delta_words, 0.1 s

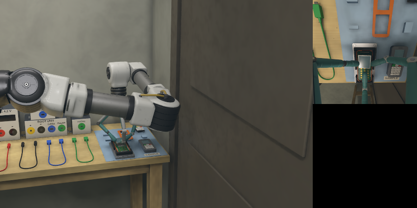R -132 593 1428, 3 100 -8, 97 -5 -24, 31, tips 0 -23 167, 20 13 167, -16 9 166. Base. Camera 1407, 0 28 96, 100 -1 0

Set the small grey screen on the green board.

R down 1 away 1 ccw 1 tipleft 1 close 15t500504499i497495498m499501500 B500500500
